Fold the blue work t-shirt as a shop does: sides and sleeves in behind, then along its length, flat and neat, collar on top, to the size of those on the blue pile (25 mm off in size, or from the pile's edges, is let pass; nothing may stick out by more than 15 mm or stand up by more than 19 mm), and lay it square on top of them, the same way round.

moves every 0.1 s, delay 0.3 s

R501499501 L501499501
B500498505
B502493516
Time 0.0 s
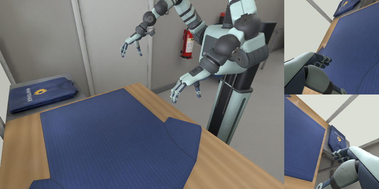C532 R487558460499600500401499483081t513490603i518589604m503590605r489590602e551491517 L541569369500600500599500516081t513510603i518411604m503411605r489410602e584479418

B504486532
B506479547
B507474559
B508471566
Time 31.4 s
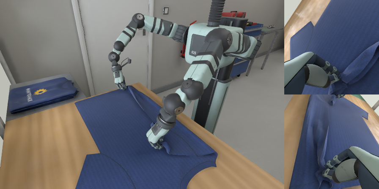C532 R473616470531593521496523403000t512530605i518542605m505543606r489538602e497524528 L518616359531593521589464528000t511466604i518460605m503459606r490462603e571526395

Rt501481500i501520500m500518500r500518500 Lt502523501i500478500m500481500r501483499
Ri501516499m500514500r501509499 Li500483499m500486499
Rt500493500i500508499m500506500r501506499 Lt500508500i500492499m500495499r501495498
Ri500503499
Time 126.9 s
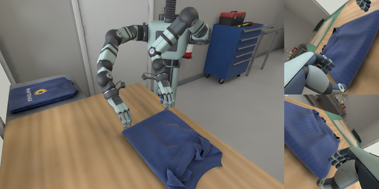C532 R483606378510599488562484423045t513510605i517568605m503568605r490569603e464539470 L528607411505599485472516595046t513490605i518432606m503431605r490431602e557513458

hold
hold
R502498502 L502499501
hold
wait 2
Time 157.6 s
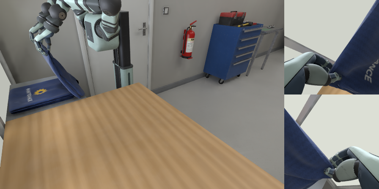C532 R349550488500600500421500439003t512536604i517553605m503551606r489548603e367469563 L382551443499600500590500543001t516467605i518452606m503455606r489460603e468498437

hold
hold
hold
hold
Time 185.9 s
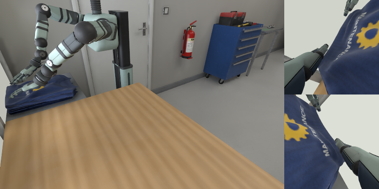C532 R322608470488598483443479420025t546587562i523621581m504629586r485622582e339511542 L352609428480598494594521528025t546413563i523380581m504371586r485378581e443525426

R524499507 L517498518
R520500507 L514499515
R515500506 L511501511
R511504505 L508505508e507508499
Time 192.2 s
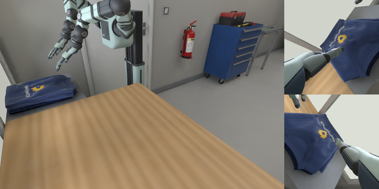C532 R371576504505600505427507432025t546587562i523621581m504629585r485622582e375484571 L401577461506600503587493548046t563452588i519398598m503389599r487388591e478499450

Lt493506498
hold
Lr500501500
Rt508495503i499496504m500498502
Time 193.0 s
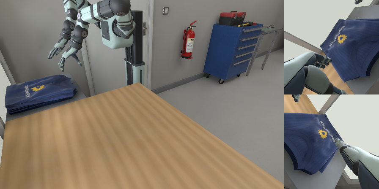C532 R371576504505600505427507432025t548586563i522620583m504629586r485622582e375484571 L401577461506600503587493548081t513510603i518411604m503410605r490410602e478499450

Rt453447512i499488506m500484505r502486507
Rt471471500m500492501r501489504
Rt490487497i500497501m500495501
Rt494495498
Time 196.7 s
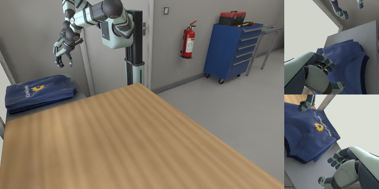C532 R363578518502600502431503428037t512515604i518564605m503564605r490566602e367483584 L386580476504600500599496489038t513485605i518435605m503435605r490435602e469502449

R495503511499498500500 L488506514500516501500
R495503511500498501500 L489506514500516501500e483508500
R495504511500499501500 L489506514501515501500
R496504510499499501500 L489506514501515501500
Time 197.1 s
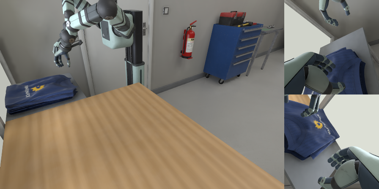C532 R360579522502600501432502426038t512514604i518564605m503565605r490566602e365484589 L381582482503600500594497466038t513486605i518436605m503435605r490435602e463503450

R496504510499498500500 L489507514500515502500
R495504510499498500500 L490507515500515502500
R495504509 L490508514500515500500
R496504508500498501500 L490509513500515500500
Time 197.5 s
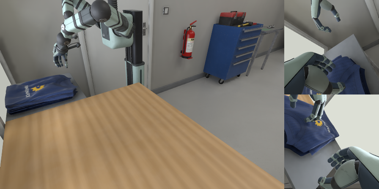C532 R358581526500600500434500425038t512514604i518564605m503565605r490566602e362486593 L376585487501600500583499445038t513486605i518436605m503435605r490435602e456506450

R497506508 L491511512500514500500
R498507508500499500500e492510509 L492513512500513500500
R498507507500499500500 L492514512500512500500
R498507506500499500500 L492514511500512500500
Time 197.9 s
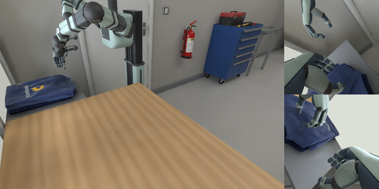C532 R355583530500600500436500423038t512514604i518564605m503565605r490566602e360488598 L371589493500600500569500427038t513486605i518436605m503435605r490435602e447508453

R498507505500499500500 L493514510500511501500
R499507505500498500500 L494514509500510501500
R499507505 L495512509500509500500
R499506504 L495511508500508500500
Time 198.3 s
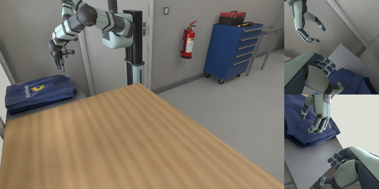C532 R354586532500600500437500422038t512514604i518564605m503565605r490566602e357491601 L367596498500600500554500416038t513486605i518436605m503435605r490435602e438511457

R499505504 L496510507500507500500
R500504503500499500500 L498508506500506500500
R501502502 L499504503
L501501501500501500500
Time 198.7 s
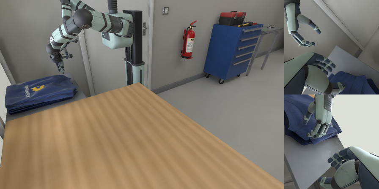C532 R353590534500600500439500421038t512514604i518564605m503565605r490566602e355494603 L364601502500600500543500409038t513486605i518436605m503435605r490435602e431515460

hold
L501499500
hold
hold
R501499499 L501499499
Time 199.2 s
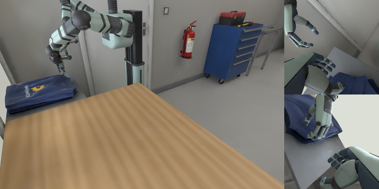C532 R353591535500600500439500421038t512514604i518564605m503565605r490566602e354495604 L364603503500600500538500408038t513486605i518436605m503435605r490435602e428516462

hold
hold
hold
L500502501
L499504502
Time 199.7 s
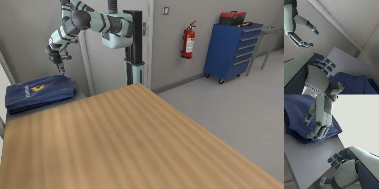C532 R353590534500600500439500421038t512514604i518564605m503565605r490566602e354495604 L364603502500600500539500408038t513486605i518436605m503435605r490435602e428516462

L499505503
L499506503
L499507503
L500508502
L501508500
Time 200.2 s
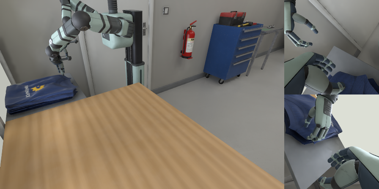C532 R353590535500600500439500421038t512514604i518564605m503565605r490566602e354495604 L363604503500600500539500408038t513486605i518436605m503435605r490435602e428517462

L501507500
L501506500
L501505501
L501503501
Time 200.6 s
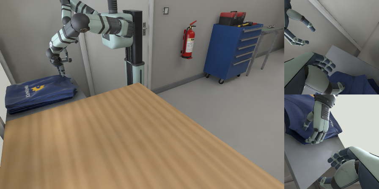C532 R353591535500600500439500421038t512514604i518564605m503565605r490566602e354495604 L363608504501600500539500408038t513486605i518436605m503435605r490435602e426520463

hold
hold
hold
L502501499t500496500i500503500m500503500r500503500
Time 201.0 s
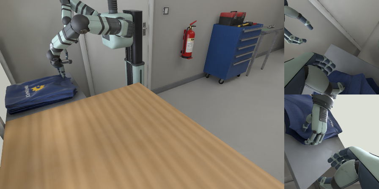C532 R353590535500600500439500421038t512514604i518564605m503565605r490566602e354495604 L362610504500600500539500408038t513486605i518436605m503435605r490435602e425521463

Lt500495500i500505500m500505500r500505500
L502500499t500495500r500505500
Lt500495500i500504500m500505500r500505500
L502501499t500495500i500504500m500505500r500505500
Lt500495500i500504500r500505500
Lt500494500i500504500m500505500r500505500
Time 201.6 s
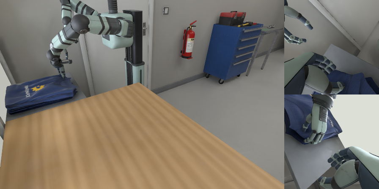C532 R353590535500600500439500421038t512514604i518564605m503565605r490566602e354495604 L363610503500600500539500408032t513484605i518440605m503439605r490439602e426521463

L502501500t500494499i500504500m500505500r500505500
L502501499t500493499i500504500m500505500r500505500
Lt500493499i500504500m500505500r500505500
L501500500t500494500i500505500m500505500r500505500
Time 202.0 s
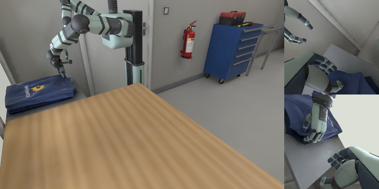C532 R353590535500600500439500421038t512514604i518564605m503565605r490566602e354495604 L363610503500600500539500408025t513482605i518444605m503444605r490445602e426521463

L501500499t500494500i500505500m500505500r500505500
Lt500494500i500505500m500505500r500505500
L502500499t500493500i500505500m500505500r500506500
Lt500492499i500505500m500505500r500506500
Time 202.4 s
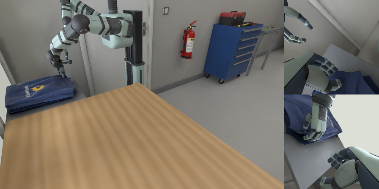C532 R353590534500600500439500421038t512514604i518564605m503565605r490566602e354495604 L363610502500600500539500408015t512477605i518449605m503450605r490451602e426521463

Lt500492499i500505499m500506499r500506499
Lt500491499i500506499m500506499r500505499
Lt500494499
Lt500497499i500504499
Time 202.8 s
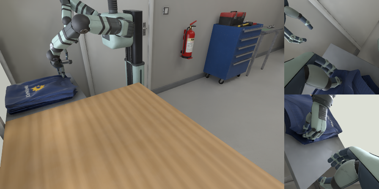C532 R353590535500600500439500421038t512514604i518564605m503565605r490566602e354495604 L363610502500600500539500408005t513473605i518455606m503456606r489457603e426521462

Lt501487496i499504498m500504498
Lt502474490i498511495m501508496
Lt504463482i498517491m501511494
Lt505462480i499519490m502512493
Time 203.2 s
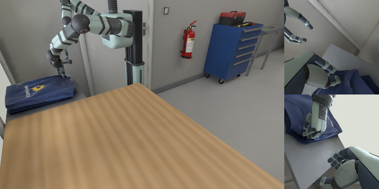C532 R353590535500600500439500421038t512514604i518564605m503565605r490566602e354495604 L363610502500600500539500408001t513472606i518459605m503459606r489460602e426521462

Li501520490
hold
Lm502512493
hold
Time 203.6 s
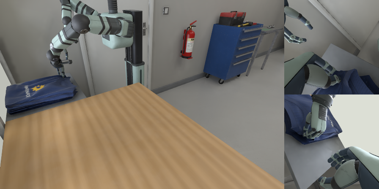C532 R353590535500600500439500421038t512514604i518564605m503565605r490566602e354495604 L363610502500600500539500408000t512470605i517458605m504459606r489460602e426521462

Lt505463480
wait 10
L502498500
L502495500
L501493499
L501490499
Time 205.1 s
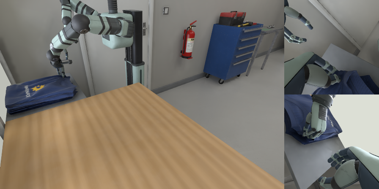C532 R353590535500600500439500421038t512514604i518564605m503565605r490566602e354495604 L363610502500600500539500408000t512470605i517458606m503459606r489460602e426521462

L501489498
L501489497
L501490496e503498498
L501490496e502500498
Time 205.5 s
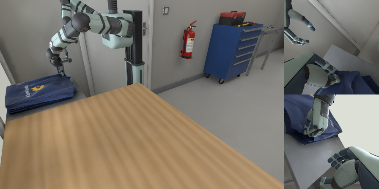C532 R353590534500600500439500421038t512514604i518564605m503565605r490566602e354495604 L363607501500600500539500408000t512470605i518458606m503459606r489461602e427519462

L501492496
L501494496
Li498521489
L501498500
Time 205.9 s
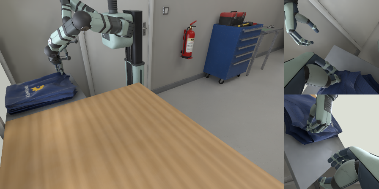C532 R353590535500600500439500421038t512514604i518564605m503565605r490566602e354495604 L363603500500600500539500408000t512470605i518458606m503459606r489461602e429517461

hold
hold
hold
hold
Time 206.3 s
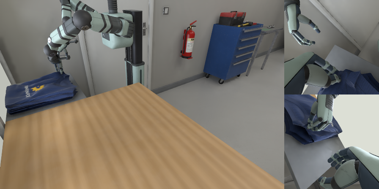C532 R353590535500600500439500421038t512514604i518564605m503565605r490566602e354495604 L363601499500600500539500408000t512470605i518458606m503459606r489461602e430516461

L501497498
L501493496
L502491494
L502489493
L501488492
L501488491
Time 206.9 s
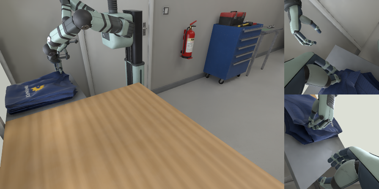C532 R353590535500600500439500421038t512514604i518564605m503565605r490566602e354495604 L363600498500600500539500408000t513470605i518458606m503459606r489461602e430515461

L501488489
L501488488
L501489488
L501490487
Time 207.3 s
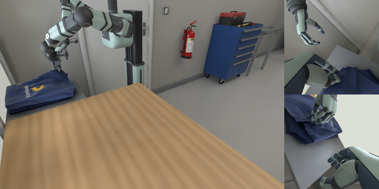C532 R353590535500600500439500421038t512514604i518564605m503565605r490566602e354495604 L363595494500600500539500408000t513470605i518458606m503459606r489461602e432513460

L501491485
L502492485
L501493485
L501494485
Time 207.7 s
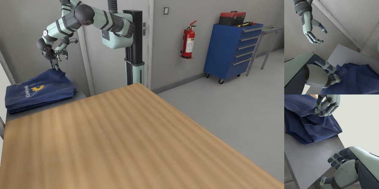C532 R353590534500600500439500421038t512514604i518564605m503565605r490566602e354495604 L363591488500600500538500408000t513470605i518458606m503459606r489461602e434510459

L501494485
L501495485
L501496486
L501497488
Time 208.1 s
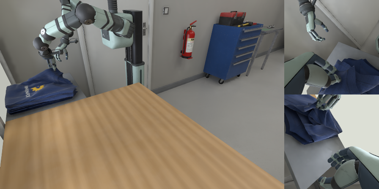C532 R353590534500600500439500421038t512514604i518564605m503565605r490566602e354495604 L364588481500600500539500408000t513470605i518458606m503459606r489461602e435510459

L501498490
L501499492
L501499496
hold
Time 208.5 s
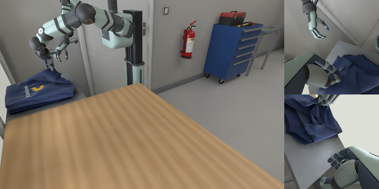C532 R353590534500600500439500421038t512514604i518564605m503565605r490566602e354495604 L363587475500600500539500408000t513470605i518458606m503459606r489461602e436509459

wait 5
Rt502501500i500502500
Rt520511500i500510500m500508501r500502501
Rt539529491i502535493m500528501r499514501
Rt543546477i504543485m500546493r497535495
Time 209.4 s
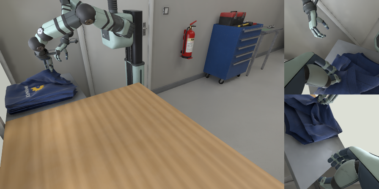C532 R353590534500600500439500421038t512514604i518564605m503565605r490566602e354495604 L363587473500600500539500408000t513470605i518458606m503459606r489461602e436510459

Rt523555464i504542478m500549484r496548483
Rt497549465i503523483m501535481r497539481
Rt488530478i501510491m501518486
Ri501504495m500508492r499508492
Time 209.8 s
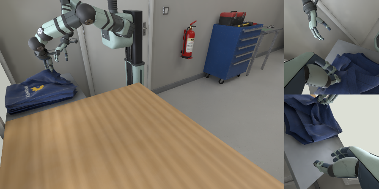C532 R353590534500600500439500421043t551538598i520595600m503592607r489581603e354495604 L363587473500600500539500408000t513470605i518458606m503459606r489461602e436510459

Rt493504498i500503497m500504496
R502500499t496502499
R505500497500501500500r500501499
R508500495500502500500
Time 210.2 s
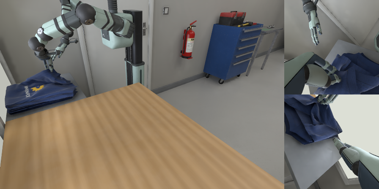C532 R353590534500600500439500421025t551585563i522619583m504627588r485620584e354495604 L363587473500600500539500408000t513470605i518458606m503459606r489461602e436510459

R510501493500502500500
R511501492500503500500
R511501491501503500500
R512502490501503500500
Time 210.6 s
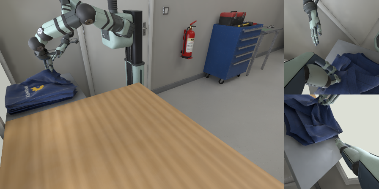C532 R354591533500600500438500421025t546587562i522621581m504629586r485622582e355494601 L363587473500600500539500408000t513470605i518458606m503459606r489461602e436510459

R513503489500504499500
R513504488500504499500
R514504487501504500500
R514504487501504500500
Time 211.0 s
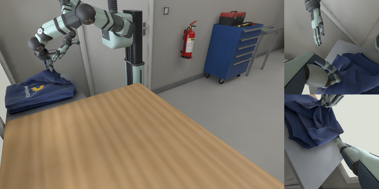C532 R359592529500600501435501424025t546587562i522621581m504629586r485622582e358493591 L363587473500600500539500408000t513470605i518458606m503459606r489461602e436510459

R514505486500504500500
R513506485500504500500
R512506485500504500500 L501499501
R512506485500505499500e508509477
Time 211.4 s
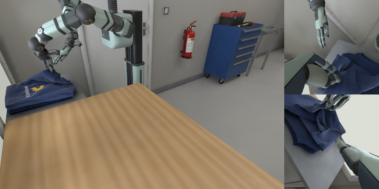C532 R365594523501600502430502428025t546587562i522621581m504629586r485622582e362492578 L363587473500600500539500408000t513470605i518458606m503459606r489461602e436510459

R512507484500505499500e508510478
R511508484501504500500e510510478
R511507483500503500500
R511508482500503500500
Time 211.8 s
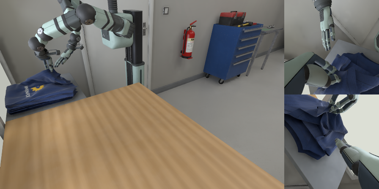C532 R370596516502600502425503433025t546587562i522621581m504629586r485622582e367494567 L364586473500600500539500408000t513470605i518458606m503459606r489461602e436509459

R510508483500503501500
R508509485500503501500
R506510488500503500500
R504510492499503500500
